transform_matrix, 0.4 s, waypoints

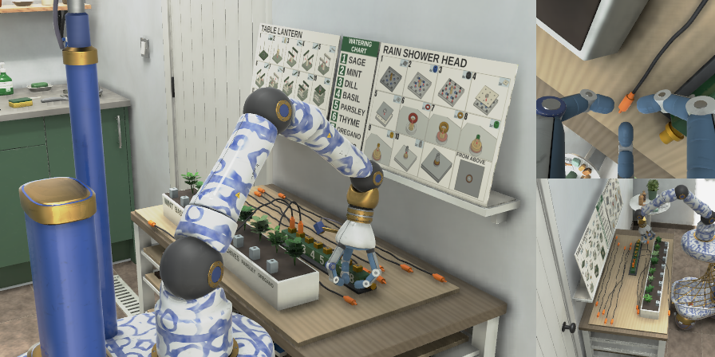R 485 88 900, -27 -11 -96, 96 2 -27, 30, tips 0 -23 133, 20 11 133, -20 12 133. Base. Camera -423 -1028 1623, 50 81 -31, 85 -53 0
matrix: -0.046 0.963 -0.267 0.485 0.993 0.015 -0.114 0.088 -0.106 -0.270 -0.957 0.900; gripper: 0.030; thumb: 0.000 -0.023 0.133; index: 0.020 0.011 0.133; middle: -0.020 0.012 0.133
base: 0.000 0.000 0.000

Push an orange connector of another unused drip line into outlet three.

matrix: -0.066 0.965 -0.253 0.485 0.992 0.037 -0.118 0.086 -0.104 -0.259 -0.960 0.897; middle: -0.020 0.012 0.132
